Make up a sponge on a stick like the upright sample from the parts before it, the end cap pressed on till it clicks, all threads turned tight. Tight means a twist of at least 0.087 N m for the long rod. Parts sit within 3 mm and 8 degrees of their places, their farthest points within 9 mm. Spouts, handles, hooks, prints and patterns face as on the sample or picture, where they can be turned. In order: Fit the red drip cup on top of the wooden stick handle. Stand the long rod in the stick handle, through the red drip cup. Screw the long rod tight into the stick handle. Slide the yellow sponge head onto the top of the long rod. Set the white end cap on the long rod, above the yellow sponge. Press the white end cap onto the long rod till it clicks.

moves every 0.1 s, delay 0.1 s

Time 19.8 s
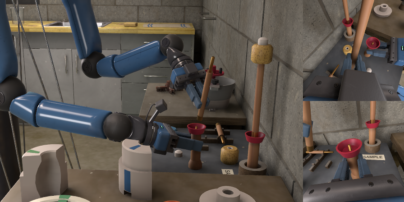C516 R530606506594527518519500402025e398572513 L534584528539560430408516463015e444570607

L484474465469498497500
L488480466477499498500
L494489469487500499500
L500498474494500499500
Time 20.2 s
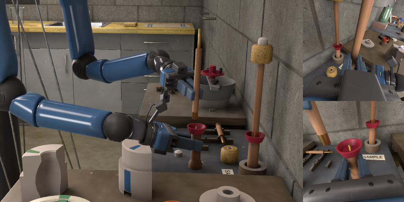C516 R530606506594527518519500402025e398572513 L527572511543520412410501456015e438572608

L504504482
L503504491
hold
hold
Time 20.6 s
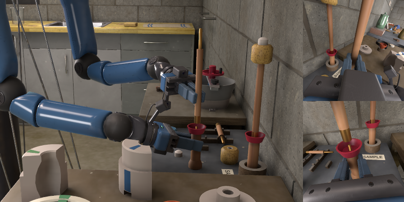C516 R530606506594527518519500402025e398572513 L528573504544517412410500456015e440571606

hold
L500503500
L499506500
L499508500
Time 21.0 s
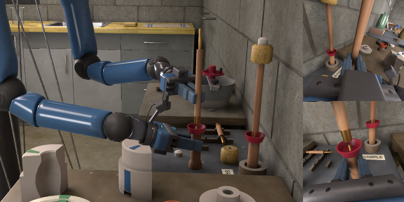C516 R530606506594527518519500402025e398572513 L528573504544517412410500456015e440571606

L500509500
L500508500
L500507500
hold
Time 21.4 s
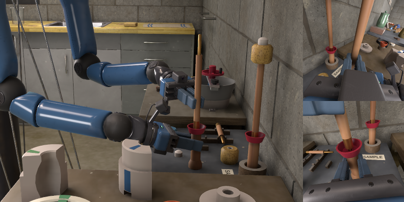C516 R530606506594527518519500402025e398572514 L527577504544517412410500456015e439571606

hold
L500502499500507500500
L500502499500514501500
L500502499500519501500
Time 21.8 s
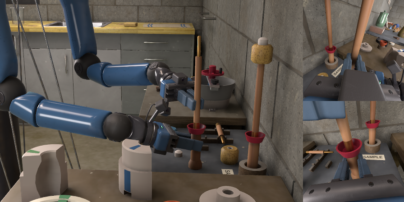C516 R530606506594527518519500402025e398572513 L527577504540517410409501460015e441571606

L499502499501523500500
L498502499500524500500
L499502499500523500500
L499502500500521500500
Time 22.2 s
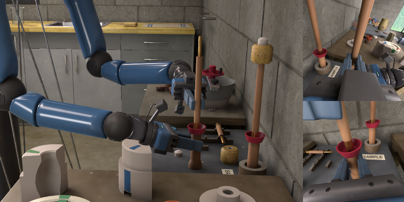C516 R530606506594528518519500402025e398572513 L527577504509518402400500491015e453568602

L499502500500516500500
L499502500500509500500
hold
hold
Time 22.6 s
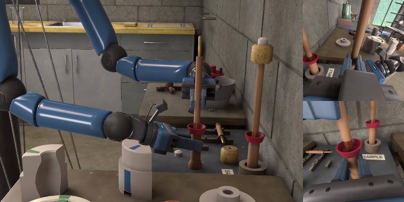C516 R530606506594528518519500402025e398572513 L527577504485518403401500515015e464562597

L500502500500500500511
hold
hold
hold
hold
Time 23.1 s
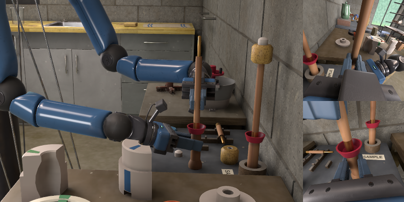C516 R530606506594527518519500402025e398572513 L526578504485518403401500516019e464562597

hold
L500499500
L497499500501498500500
L494500499501496500500
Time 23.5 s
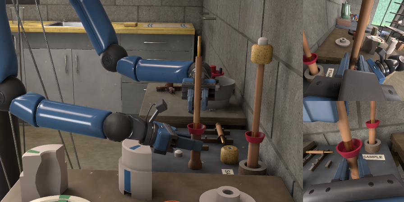C516 R530606506594528518519500402025e398572514 L526578504486518403401500514026e463563598

L495500489500496500500
L498500476500496500500
L499500470500496500500
L500500471500496500500
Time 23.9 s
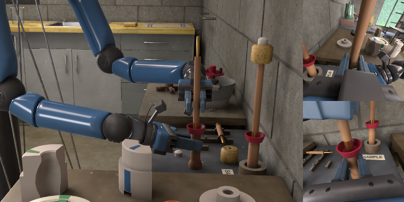C516 R529606506595526518519500402025e398572514 L525578498492518402400500508026e461564597

L506500482500496500500
L512500496500495500500
L510500512500495501500
L506500524500495500500
